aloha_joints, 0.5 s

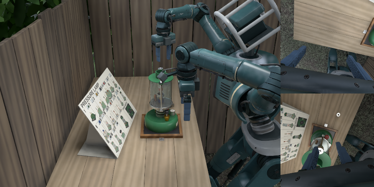R joints 148 48 -121 107 -51 95 111, 378 -226 338, 1 0 -100, -87 -49 -1, 47. L joints -8 126 37 119 -46 93 -135, 314 273 332, 0 0 -100, 0 -100 0, 110. Torso joints 350. Base. Camera 413 1234 881, 5 -89 -45, -100 -4 -4
[-0.136, 2.196, 0.645, 2.081, -0.808, 1.615, -2.361, 1.00, 2.583, 0.832, -2.109, 1.869, -0.895, 1.651, 1.946, 0.42, 0.350, 0.000, 0.000, 0.000]

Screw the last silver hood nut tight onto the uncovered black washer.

[-0.136, 2.196, 0.645, 2.081, -0.809, 1.615, -2.362, 1.00, 2.492, 1.128, -2.167, 2.115, -1.131, 1.611, 1.675, 0.42, 0.350, 0.000, 0.000, 0.000]
